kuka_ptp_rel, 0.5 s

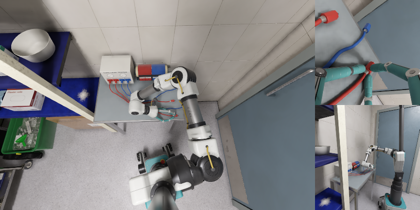R joints 111 7 -136 97 -73 105 65, 384 -204 14, -25 -83 -50, -90 1 44, 12, tips 0 -11 199, 11 6 200, -10 8 200. Torso joints 247. Base. Camera 148 -18 945, 34 -10 -93, -28 -96 0

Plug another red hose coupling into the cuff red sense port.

PTP_REL {A1 -0.26, A2 -0.02, A3 -0.14, A4 -0.23, A5 -0.20, A6 -0.14, A7 -0.09}
GRIP(0.0)
SET_thumb({thumb_x 0.0, thumb_y 5.5, thumb_z -3.5})
SET_index({index_x -8.3, index_y -5.3, index_z -4.3})
SET_middle({middle_x 6.4, middle_y -4.5, middle_z -3.2})
